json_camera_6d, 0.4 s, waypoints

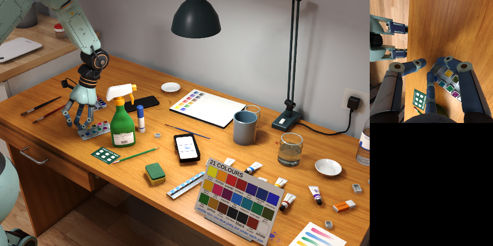R -384 2 1484, -33 88 33, 78 6 63, 28, tips 0 -21 146, 20 9 146, -20 9 146. Base. Camera 1615, -1 -83 -56
{"arm": {"position": [-0.384, 0.002, 1.484], "rotation": [-0.536, -0.465, 0.704, 0.775, 0.059, 0.629], "gripper": 0.028, "thumb": [0.000, -0.021, 0.146], "index": [0.020, 0.009, 0.146], "middle": [-0.020, 0.009, 0.146]}, "base": [0.000, 0.000, 0.000]}

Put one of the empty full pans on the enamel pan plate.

{"arm": {"position": [-0.383, 0.013, 1.492], "rotation": [-0.536, -0.465, 0.704, 0.775, 0.059, 0.629], "gripper": 0.013, "thumb": [0.000, -0.020, 0.146], "index": [0.016, 0.009, 0.145], "middle": [-0.016, 0.009, 0.145]}, "base": [0.000, 0.000, 0.000]}
